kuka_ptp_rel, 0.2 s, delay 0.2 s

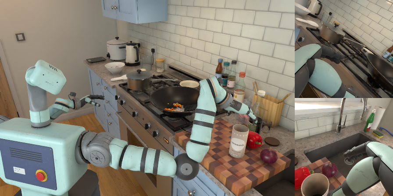R joints 7 79 60 93 87 -147 138, 314 -726 256, 51 -19 -84, -34 -94 0, 81, tips 12 -10 103, 18 89 104, 3 90 105. L joints 53 35 -34 134 39 -77 147, 476 -25 172, 23 -95 -21, -97 -24 1, 81, tips 13 10 103, 18 -89 104, 3 -89 105. Torso joints 205. Camera -519 -593 721, 86 26 -44, 27 -96 -3

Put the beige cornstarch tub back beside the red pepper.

R: PTP_REL {A1 -0.62, A2 0.27, A3 0.16, A4 -0.15, A5 0.12, A6 0.40, A7 -0.01}
L: PTP_REL {A1 -0.11, A2 -0.04, A3 -0.12, A4 -0.20, A5 -0.19, A6 0.25, A7 -0.12}
